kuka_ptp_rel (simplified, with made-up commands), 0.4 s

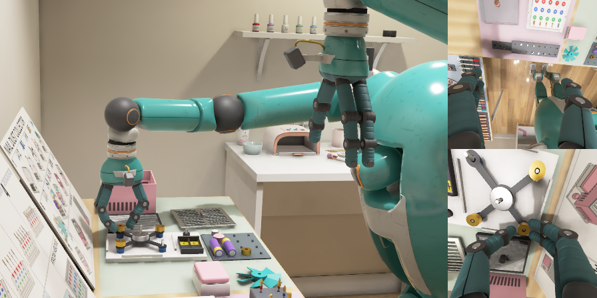R joints 90 42 -52 63 72 -97 27, 629 -193 45, 0 -2 -100, 99 16 -1, 20, tips 0 -19 145, 12 17 146, -12 18 146. L joints 115 94 -56 114 -60 111 -35, 383 302 318, 0 0 -100, 0 -100 0, 126, tips 0 75 145, 12 -74 147, -12 -74 147. Torso joints 419. Base. Camera 746 1070 481, -25 -95 -21, -97 25 4

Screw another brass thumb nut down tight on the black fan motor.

R: PTP_REL {A1 1.15, A2 1.32, A3 -3.11, A4 0.49, A5 2.56, A6 2.03, A7 -46.18}
R: GRIP(21.2)
R: SET_thumb({thumb_x 0.0, thumb_y -0.9, thumb_z 0.0})
R: SET_index({index_x 0.0, index_y 1.2, index_z 0.0})
L: PTP_REL {A1 0.05, A2 -0.01, A3 0.02, A4 0.00, A5 0.02, A6 0.03, A7 0.04}
